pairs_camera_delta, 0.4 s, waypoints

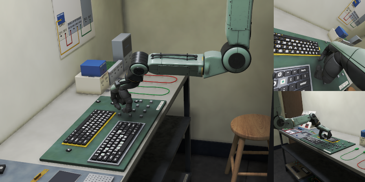R -58 82 1702, 7 92 38, -57 -27 78, 10, tips 22 36 129, 23 77 131, 8 53 89, -13 48 79. Camera 782, -7 -92 -39

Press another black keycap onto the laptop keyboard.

position x=+21 y=-37 z=+106 rotation rx=-1.4 ry=-23.9 rz=-9.5 grip=+1 thumb thumb_x=+0 thumb_y=+0 thumb_z=+0 index index_x=+0 index_y=+0 index_z=+0 middle middle_x=+0 middle_y=-1 middle_z=-1 ring ring_x=+0 ring_y=+0 ring_z=-1
